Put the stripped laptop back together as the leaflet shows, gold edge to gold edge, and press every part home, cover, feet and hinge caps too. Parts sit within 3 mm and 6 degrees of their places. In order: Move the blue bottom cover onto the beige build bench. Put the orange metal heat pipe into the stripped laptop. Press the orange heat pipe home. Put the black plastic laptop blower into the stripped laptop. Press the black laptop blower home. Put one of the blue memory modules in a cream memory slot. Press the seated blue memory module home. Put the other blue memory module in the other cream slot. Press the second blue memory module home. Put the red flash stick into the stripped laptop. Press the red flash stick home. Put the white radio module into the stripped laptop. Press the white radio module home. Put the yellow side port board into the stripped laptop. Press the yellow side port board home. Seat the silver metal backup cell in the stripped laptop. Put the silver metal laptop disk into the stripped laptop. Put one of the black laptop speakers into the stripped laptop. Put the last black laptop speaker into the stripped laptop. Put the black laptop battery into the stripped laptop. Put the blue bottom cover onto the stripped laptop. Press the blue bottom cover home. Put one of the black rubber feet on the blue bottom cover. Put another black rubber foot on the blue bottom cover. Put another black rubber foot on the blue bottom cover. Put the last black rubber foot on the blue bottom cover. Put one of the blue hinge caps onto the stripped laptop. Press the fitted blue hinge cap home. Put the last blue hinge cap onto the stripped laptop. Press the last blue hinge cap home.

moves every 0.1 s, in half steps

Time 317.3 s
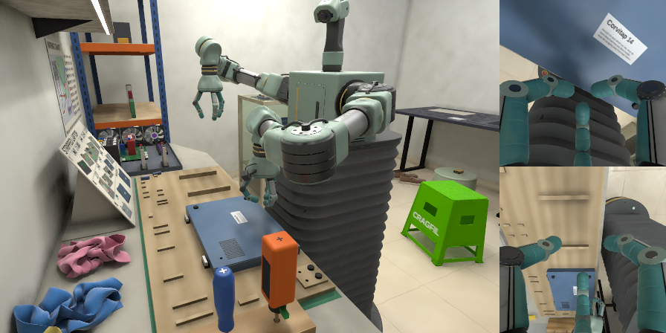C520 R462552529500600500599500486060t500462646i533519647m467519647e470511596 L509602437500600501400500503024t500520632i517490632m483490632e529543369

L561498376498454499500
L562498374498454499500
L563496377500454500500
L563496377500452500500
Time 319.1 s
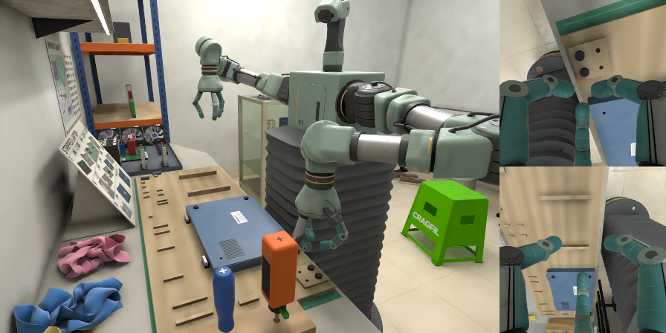C520 R462552529500600500599500486060t500462646i533519647m467519647e470511596 L534602385500600500421500439024t500520632i517490632m483490632e596536352

hold
hold
L499520502
L498542501500498500500
L498564501
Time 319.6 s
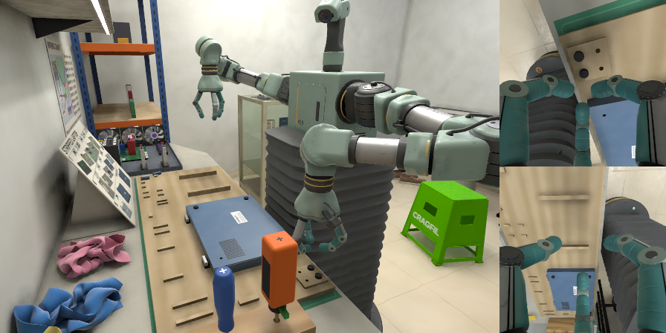C520 R462552529500600500599500486060t500462646i533519647m467519647e470511596 L534605385500600500421500439024t500520632i517490632m483490632e595537352

L498570501
L500562500
L502544501
L504524501
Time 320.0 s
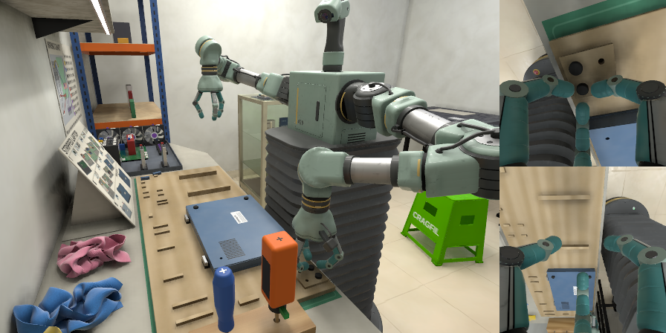C520 R462552529500600500599500486060t500462646i533519647m467519647e470511596 L534616385500600500421500438024t500520632i517490632m483490632e594541352

hold
L501500502
hold
hold
Lt500495500i496502500m504502500
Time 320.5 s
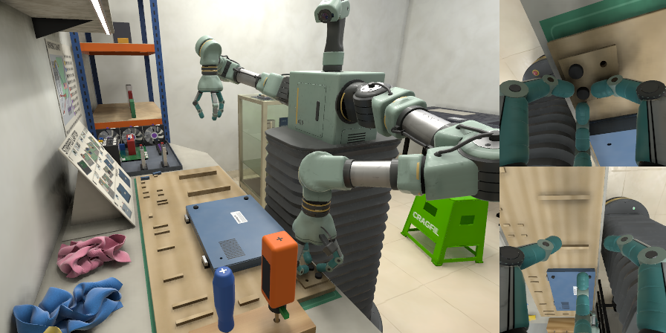C520 R462552529500600500599500486060t500462646i533519647m467519647e470511596 L534617385500600500421500438023t500519632i517490632m483490632e594542352

hold
Lt500495500i496502500m504502500
Lt500496500i496502500m504503500
Li496502500m504503500
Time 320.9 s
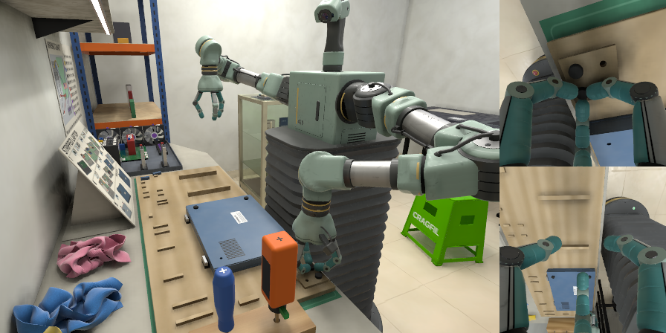C520 R462552529500600500599500486060t500462646i533519647m467519647e470511596 L534617385500600500421500438012t500513632i512493633m488493632e594542352

Lt500502500i496503500m504503500
Lt500501500i500501500m501500500
Lt500498499i497502498m502501498
Lt500496498i495502496m504502496
Lm504502497
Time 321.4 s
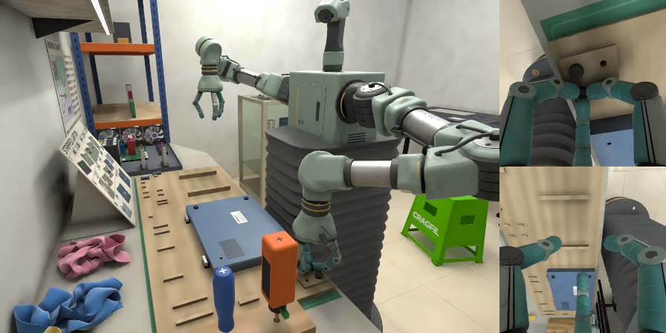C520 R462552529500600500599500486060t500462646i533519647m467519647e470511596 L534617385500600500421500438010t500514632i512494633m489494632e594542352

hold
Li495503497
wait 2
L500474500
L498448501
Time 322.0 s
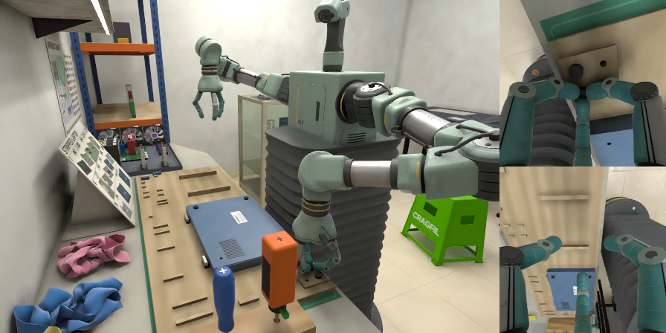C520 R462552529500600500599500486060t500462646i533519647m467519647e470511596 L534616385500600500421500438010t500513632i512493633m489494632e594541352

L481422501500498500500
L460416503500494500500
L423436507500490500500e423490492
L391464508500484500500e391500495
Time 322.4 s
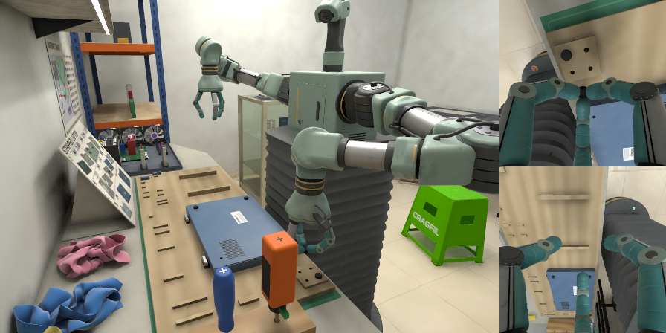C520 R462552529500600500599500486060t500462646i533519647m467519647e470511596 L528604385500600500423500436010t500513632i511494633m489494632e589539351

L372488508500482500500
L366496509500480500500
L366496509500480500500
L366496509499480502500
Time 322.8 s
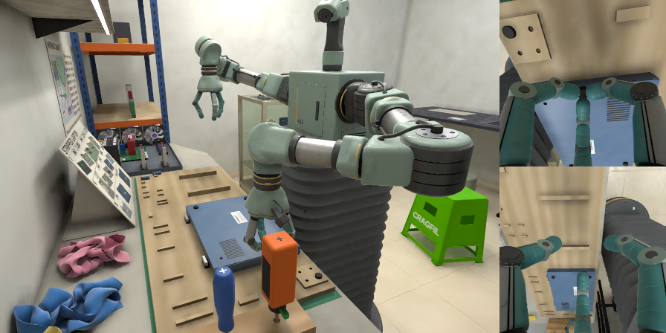C520 R461552529500600500599500486060t500462646i533519647m467519647e469511596 L505602386500600501431501428010t500513632i511494633m489494632e567540353

L370502510499480502500
L381510509499482502500t500496498m505502497
L415526506i494503496m506502497
L451538504499494502500t500495497i494504495m507503496
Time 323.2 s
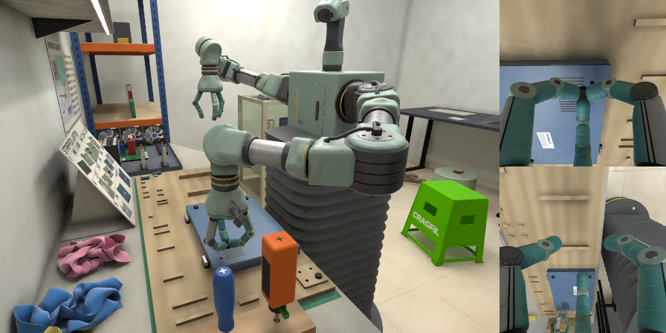C520 R462552529500600500599500486060t500462646i533519647m467519647e470511596 L484604388500600501439501421010t500513632i511494633m489494632e548543358

L483534501i493504495
Lt500495497
hold
hold
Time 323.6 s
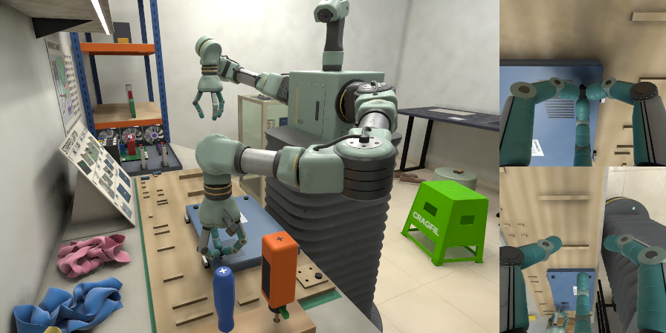C520 R462552529500600500599500486060t500462646i533519647m467519647e470511596 L481609388500600501439500420010t500513632i511494633m489494632e546545359

hold
L502498501
L504502501
L504506501498500499500
L504508501
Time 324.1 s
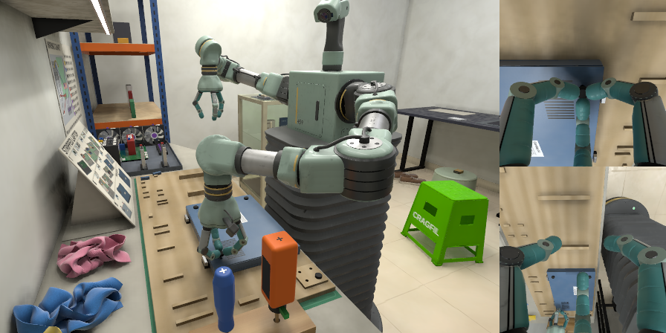C520 R462552529500600500599500486060t500462646i533519647m467519647e470511596 L482609388500600500439500420010t500513632i511494633m489494632e546546359

L502508501
L502506501
L502506501
L502504501
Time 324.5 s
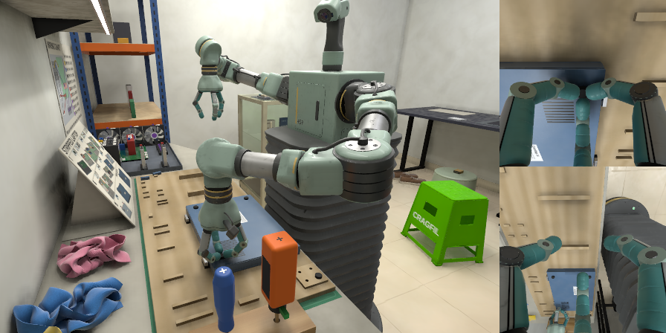C520 R462552529500600500599500486060t500462646i533519647m467519647e470511596 L482611388500600500439500421010t500513632i511494633m489494632e546546360

L502504501
L502504501
L502506501
L502506501501500498500
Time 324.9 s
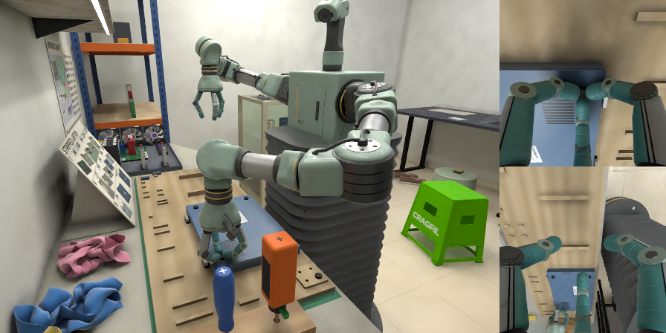C520 R462552529500600500599500486060t500462646i533519647m467519647e470511596 L482611388500600500439499421010t500513632i511494633m489494632e546547360

L502508501
L502498501500500500500
hold
hold
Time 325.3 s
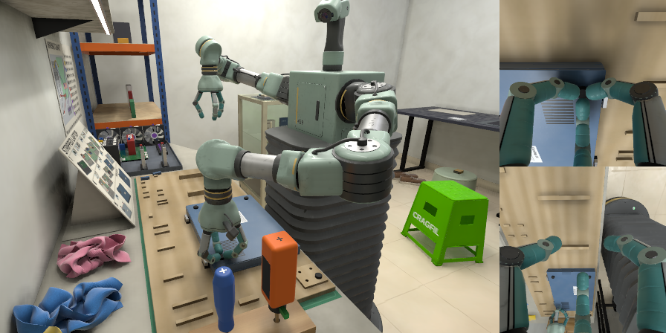C520 R462552529500600500599500486060t500462646i533519647m467519647e470511596 L482611388500600500439500420010t500513632i511493632m489494632e546547360

hold
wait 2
Lt500496498i495503497m505502497
L502498501501500498500t500499499i498501499m502501499
Lt500501500i501500500m499500500
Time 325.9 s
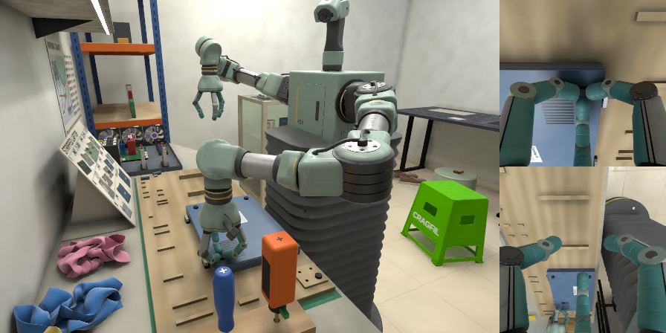C520 R462552529500600500599500486060t500462646i533519647m467519647e470511596 L482611388500600500439500420010t500513632i511493633m489494632e546547360

Lt500502500i502499500m498499500
Lt500503500i503498500m497498500
hold
Lm498499500
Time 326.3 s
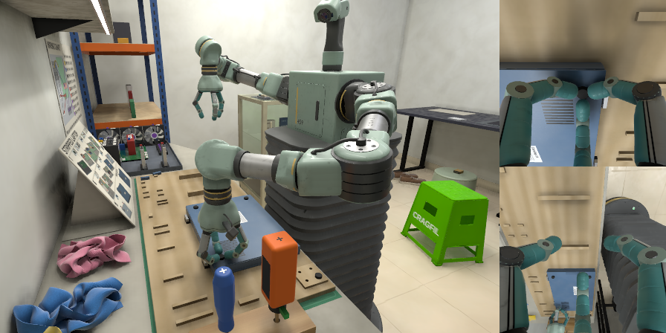C520 R462552529500600500599500486060t500462646i533519647m467519647e470511596 L482612388501600500439500420016t500516632i514492633m487492632e546547360

hold
hold
L504494501
L502490501
L502484499
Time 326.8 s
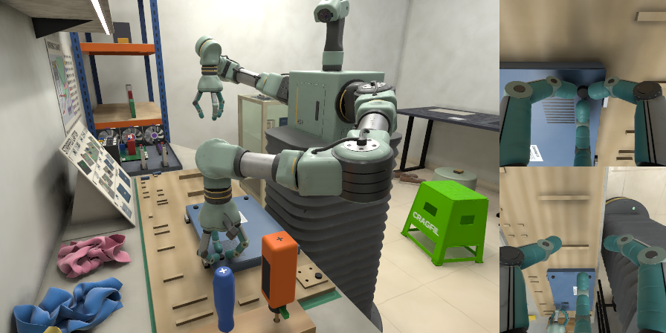C520 R462552529500600500599500486060t500462646i533519647m467519647e470511596 L482611388501600500439500420017t500516632i514492633m486492632e546546360

L502480499
hold
L502490501
hold
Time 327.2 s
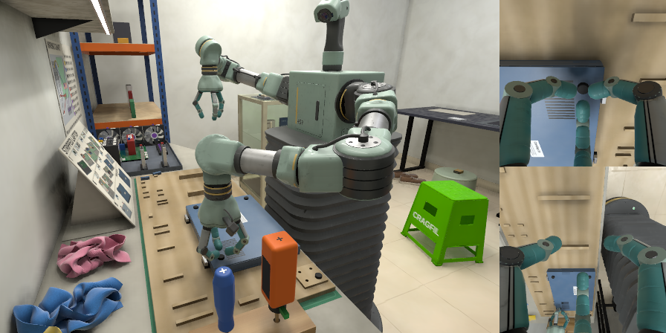C520 R462552529500600500599500486060t500462646i533519647m467519647e470511596 L482609388501600500439500420017t500516632i514492633m486492632e546545360

hold
hold
L508478500t500504500i503498500m497498500
L517462499
L548456493
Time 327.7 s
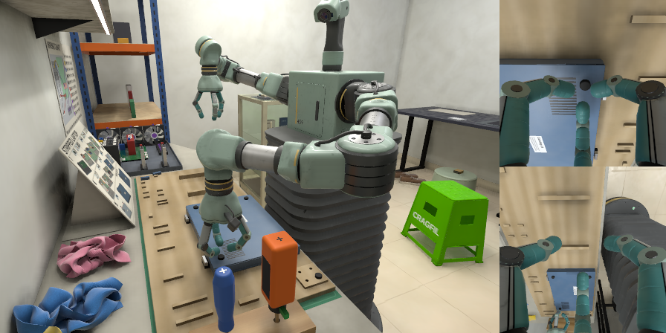C520 R462552529500600500599500486060t500462646i533519647m467519647e470511596 L483605388501600500439500421023t500520632i517490633m484491632e547544359

L579464486
L606478481
L617488478
L621496479
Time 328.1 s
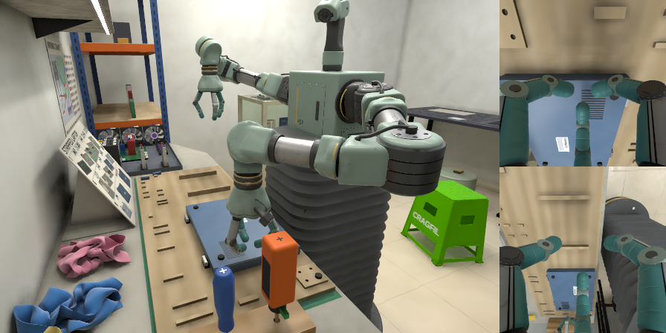C520 R462552529500600500599500486060t500462646i533519647m467519647e470511596 L498602385500600500439500420024t500520632i517490633m483490632e561541354

L621498479502500501500
L621498479
L621496479
L616496480500500500500
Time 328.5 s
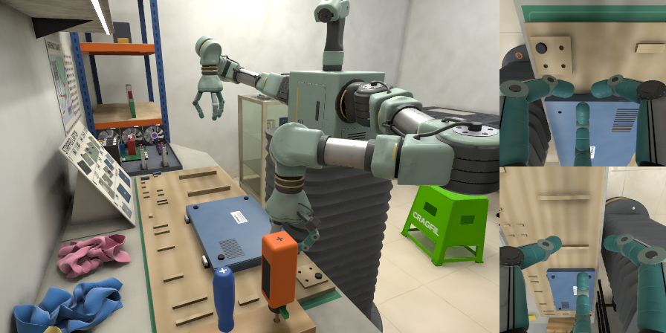C520 R462552529500600500599500486060t500462646i533519647m467519647e470511596 L518602381500600500439500420024t500520632i517490633m483490632e582539351

L609496482
L589496487
L567496491
L539498495
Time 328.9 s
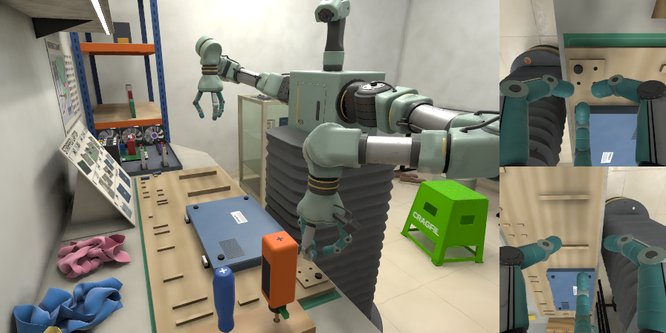C520 R462552529500600500599500486060t500462646i533519647m467519647e470511596 L534601378499600500439500420024t500520632i517490633m483490632e600536352

L520498497
hold
hold
hold
L501520502
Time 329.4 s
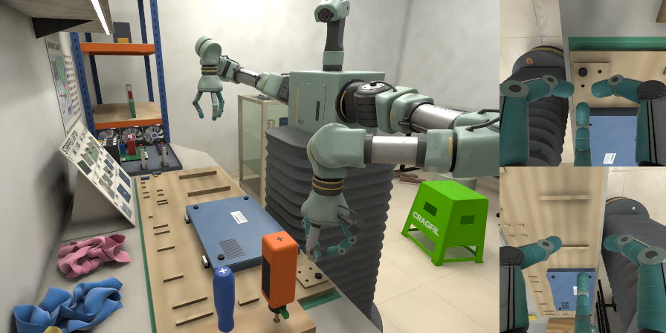C520 R462552529500600500599500486060t500462646i533519647m467519647e469511596 L537602378500600500439500420024t500520632i517490633m483490632e602535353

L501542502
L501564502
L501570502
L499560502
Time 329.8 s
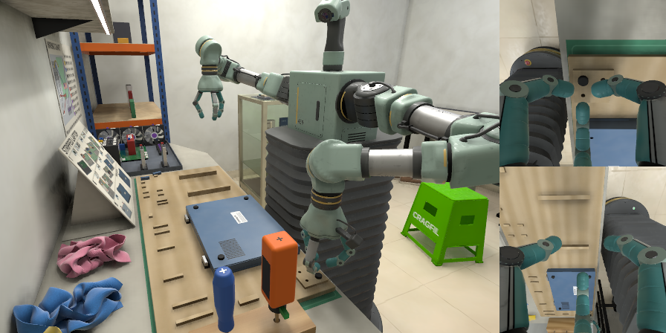C520 R462552529500600500599500486060t500462646i533519647m467519647e469511596 L537609378500600500439500420024t500520632i517490633m483490632e601538353

L501544502
L502522501
L502508501
hold
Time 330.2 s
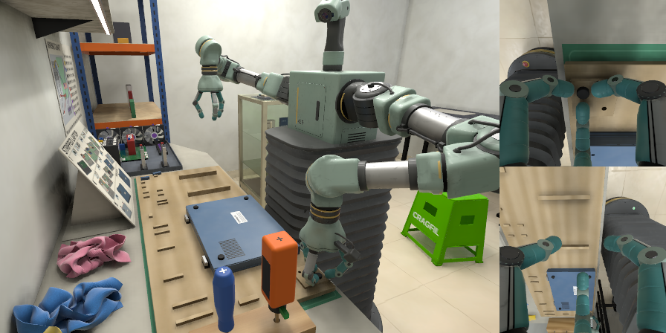C520 R462552529500600500599500486060t500462646i533519647m467519647e470511596 L537617378500600500439500420024t500520632i517490633m483490632e600540353

hold
Lt500496500i496502500m503502500
Lt500495500i496503500m504502500
Li496503500m504502500
Lt500496500i495503499m504502500
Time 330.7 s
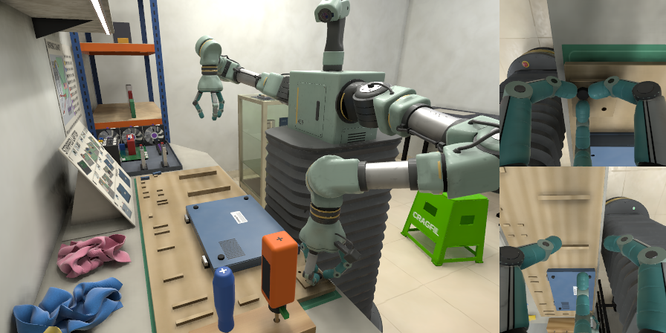C520 R462552529500600500599500486060t500462646i533519647m467519647e470511596 L537617378500600500439500420017t500516632i514492633m486492632e600540353

Lt500497501i495502500m504502500
Lt500496500i496502500m504502500
Lt500501500i499500500m501501500
Lt500499498i497502497m503502497
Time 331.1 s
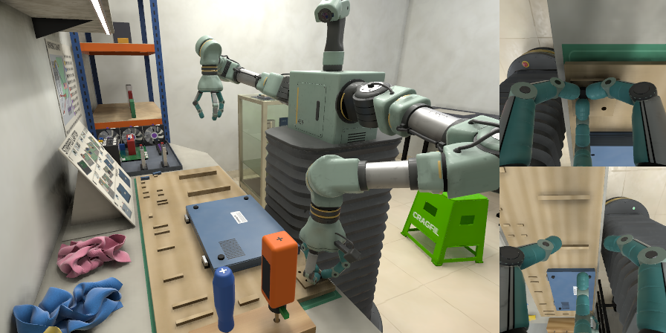C520 R462552529500600500599500486060t500462646i533519647m467519647e470511596 L537617378500600500439500420010t500513633i511494633m489493633e600539353

Lt500498497i495503496m504503496
Lt500496498m505503497
hold
Li494504496m506503497
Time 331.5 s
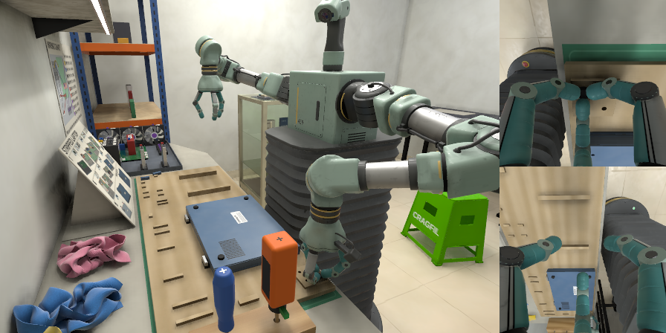C520 R462552529500600500599500486060t500462646i533519647m467519647e469511596 L537617378500600500439500420010t500514632i510494632m489494632e600540353

Lt500495498m506504496
Lt500495497i493505495m507504495
hold
hold
L501474502
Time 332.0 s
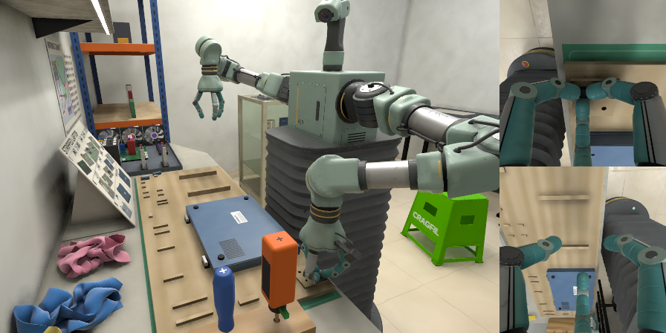C520 R462552529500600500599500486060t500462646i533519647m467519647e469511596 L537616378500600500439500420010t500514632i510494633m489494632e600539353

L499448504
L490424520500508500500
L477418543500520500500
L460438574500542500500e420498489
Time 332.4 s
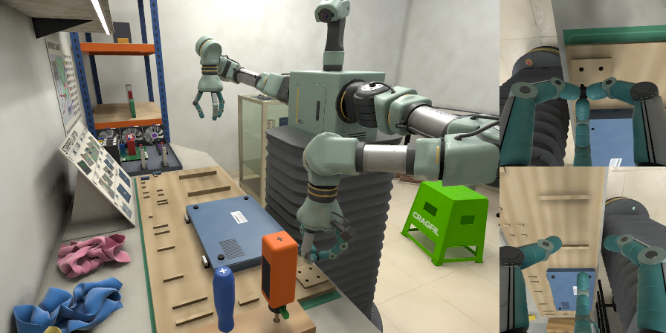C520 R462552529500600500599500486060t500462646i533519647m467519647e469511596 L534605382500600500434500425010t500514632i511494633m489494632e599538352

L444466598500560500500
L436492611500570500500
L439508607500570500500
L455526581500550500500
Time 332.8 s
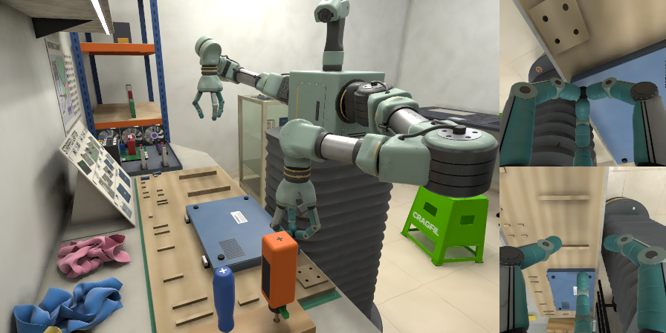C520 R461552529500600500599500486060t500462646i533519647m467519647e469511596 L524604399500600500410500456010t500514632i511494633m489494632e578540351

L475538549
L491532522
hold
L502504501
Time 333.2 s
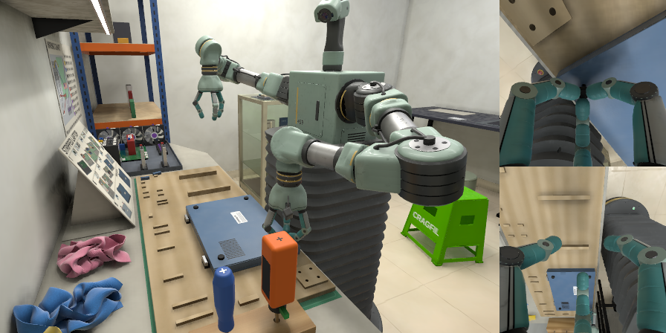C520 R462552529500600500599500486060t500462646i533519647m467519647e470511596 L521609404500600500408500462010t500514632i511494633m489494632e569544353

hold
hold
L502498501
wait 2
L502498499
hold
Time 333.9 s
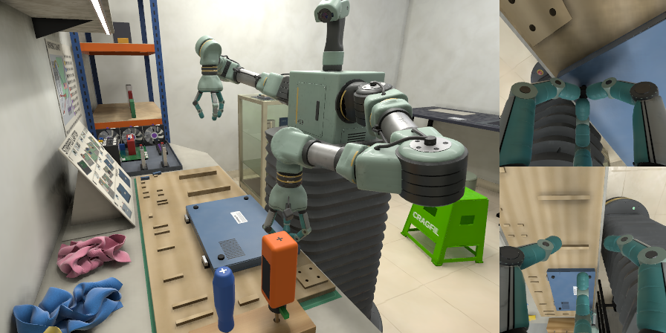C520 R462552529500600500599500486060t500462646i533519647m467519647e470511596 L522609404500600500408500462010t500514632i511494633m489494632e569544353

hold
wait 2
L501502502
L501506504i493506495m506505496
L501508504
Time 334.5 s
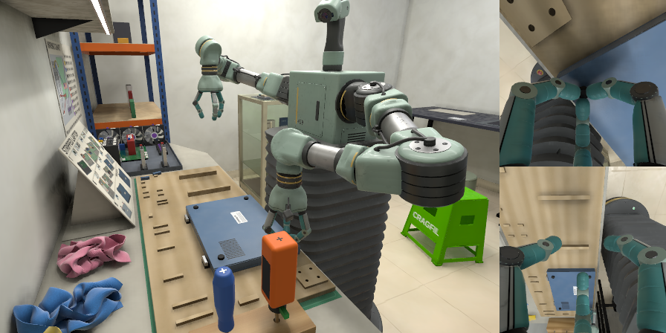C520 R462552529500600500599500486060t500462646i533519647m467519647e470511596 L521609404500600500408500462010t500514632i510494633m489494632e569545353

L501506502
L502504501
L502504501
L502504501
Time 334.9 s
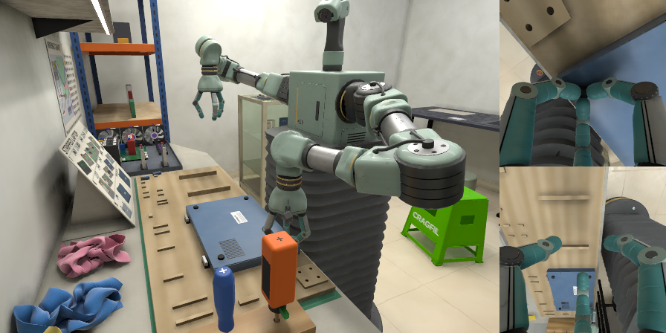C520 R462552529500600500599500486060t500462646i533519647m467519647e470511596 L521611404500600500408500462009t500514633i510494633m489494633e569545353

L502504501
L502504501
L502504501
L501506502
L502498501
hold
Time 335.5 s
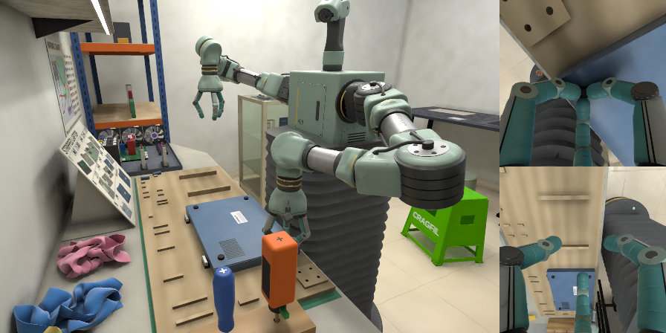C520 R462552529500600500599500486060t500462646i533519647m467519647e470511596 L521611404500600500408500462010t500514632i510494633m489494633e569546353

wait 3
Lt500494496i494506494
Lt500496498i496504496m504503497
Lt500499499i499501499m501501499
Lt500501500i501500500m499500500
Lt500503500i502499500m498499500
Lt500504500i504498500m496498500
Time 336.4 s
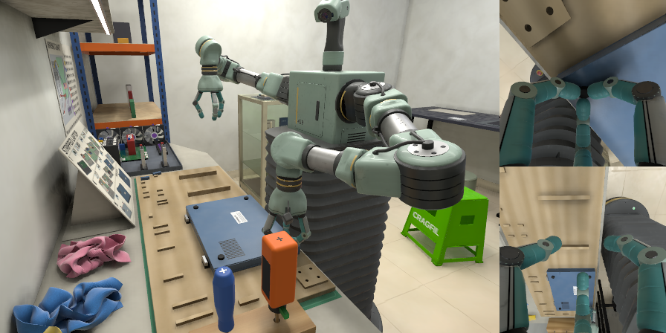C520 R462552529500600500599500486060t500462646i533519647m467519647e470511596 L521611404500600500408500462013t500516632i512494633m488494633e569546353

Lt500502500i504497500m496497500
hold
hold
L501496502
L501494502
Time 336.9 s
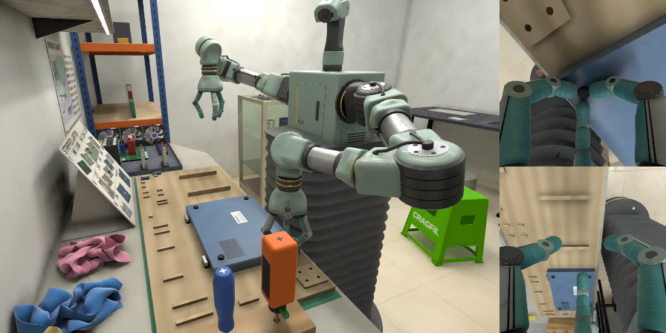C520 R462552529500600500599500486060t500462646i533519647m467519647e470511596 L521611404500600500408500462019t500517632i515492633m485491633e569546353

L501490502
L502484501
L502480501
hold
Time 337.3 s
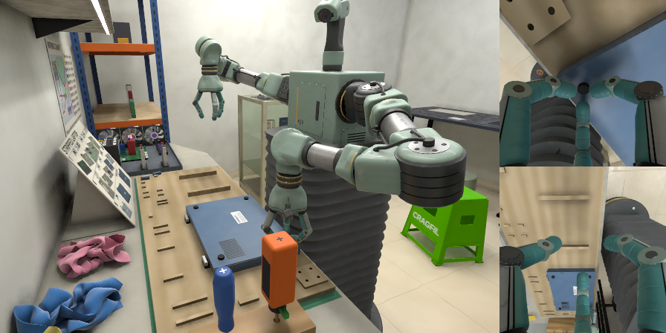C520 R462552529500600500599500486060t500462646i533519647m467519647e470511596 L521609404500600500408500462019t500517632i515491633m485491633e569545353

hold
hold
R500500500i499499500m501500500 L502496501
R483510501500506500500t500502500i496498499m503498499 L502484501
R462522501500514500500t500508498i489494497m510494497 L502470501
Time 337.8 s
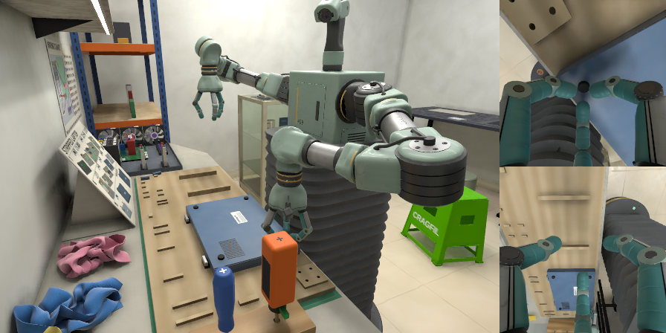C520 R461553529500600500599500486059t500462646i532519647m468519647e469512596 L521609404500600500408500462019t500517632i515491633m485491633e569544353

R435538502500524500500t500502500i496498499m503498500 L500450500
R414550502500532500500i502501501m498501501 L500436500
R399560502500536500500 L499422498
R393564502499538502500 L500414494
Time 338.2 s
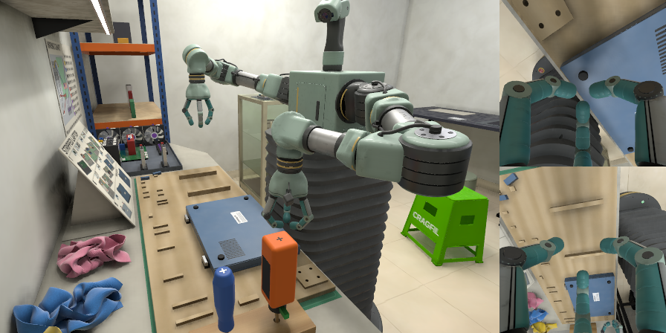C520 R448561529501600500595499469053t500465646i529517646m470517646e467516595 L521599404500600500408500462019t500517632i515491633m485491633e569539352

R393564502499540502500 L500410492
R393564502499540502500 L501408490
R393562502501540502500 L500408487
R391562501501540502500 L499408483
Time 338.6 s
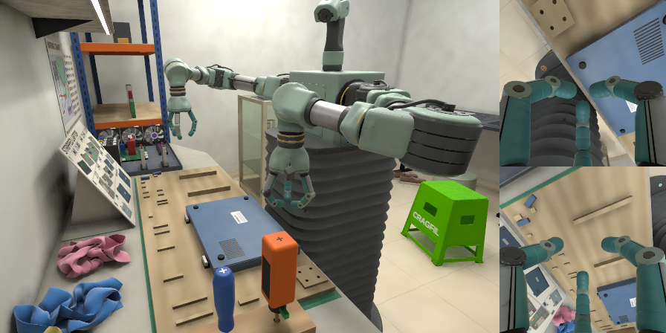C520 R429572529501600500585499447054t500465646i530517647m470517646e463521590 L521583402499600500408500462019t500517632i515491633m485491633e570531352

R391564501501540502500 L499410483
R391564501499540502500 L497410480
R393564502499538504500 L497412480
R394562500499538504500 L497412480
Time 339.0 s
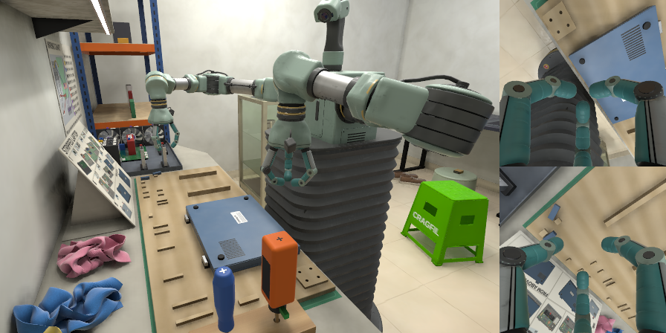C520 R410584530501600500571499429054t500465646i530517647m470517646e458527581 L520568399500600500408500462019t500517632i515491633m485491633e571524352

R396560501499538502500 L499418483
R400558500499536502500 L500428485
R418548501499530502500 L499442489
R440536499501524502500 L500458492
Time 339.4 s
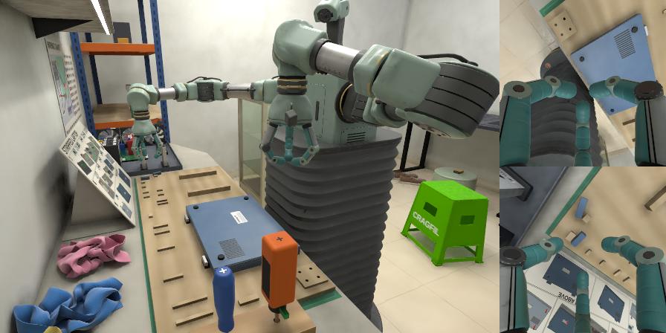C520 R394593530501600500556499417054t500465646i530517647m470517646e452533567 L520557396500600500408500462019t500517632i515491633m485491633e571517352

R465518498 L501474496
hold
hold
R502496501499500502500
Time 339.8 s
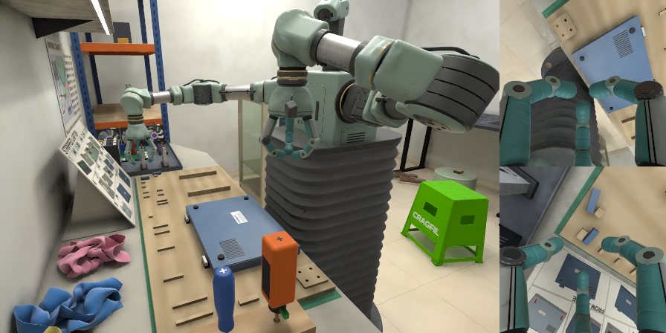C520 R387597530501600501549500413054t500465646i530517647m470517646e451534561 L519552395500600500408500462019t500517632i515491633m485491633e571515353

hold
R504496501499502502500
R511496505500512500500
R518496509500526500500
